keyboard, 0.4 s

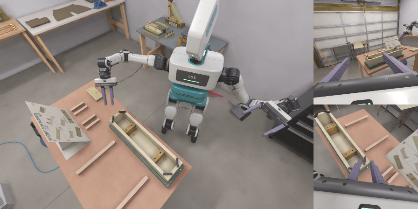R -336 760 573, 1 81 -59, -100 0 -3, 34. L 495 674 365, -91 7 -40, -40 -1 92, 128. Base. Camera 1015, -2 81 59, 100 2 0

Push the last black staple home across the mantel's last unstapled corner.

R> r4 w2 z47
